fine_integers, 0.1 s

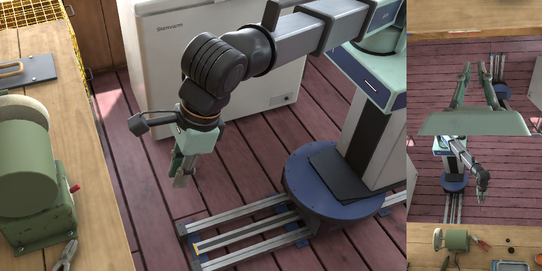R 810 384 1090, 28 0 -96, 0 -100 0, 14. Camera 924 805 1649, -24 -64 -73, -93 36 0
80975,38393,108997,-31079,66,-4391,1426

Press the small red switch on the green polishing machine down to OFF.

85280,32026,107097,-30906,57,-5679,0
